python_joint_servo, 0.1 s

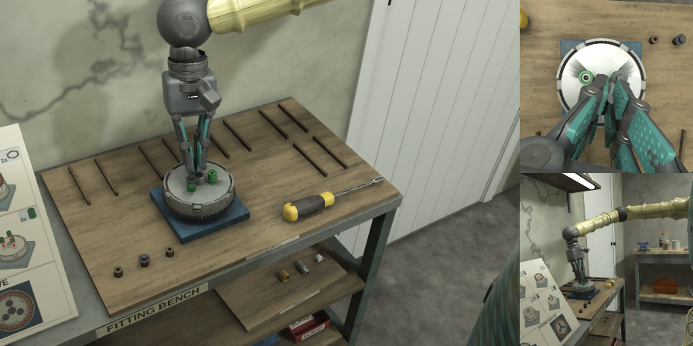R joints 93 29 73 93 106 76 83, 736 -24 128, -20 9 -98, 40 92 0, 9. Torso joints 737. Base. Camera 105 406 747, 56 -52 -65, -64 -77 6
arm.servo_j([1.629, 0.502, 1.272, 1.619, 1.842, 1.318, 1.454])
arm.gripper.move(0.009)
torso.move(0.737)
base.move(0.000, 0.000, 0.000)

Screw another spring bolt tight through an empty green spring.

arm.servo_j([1.634, 0.533, 1.257, 1.653, 1.835, 1.210, 1.880])
arm.gripper.move(0.000)
torso.move(0.739)
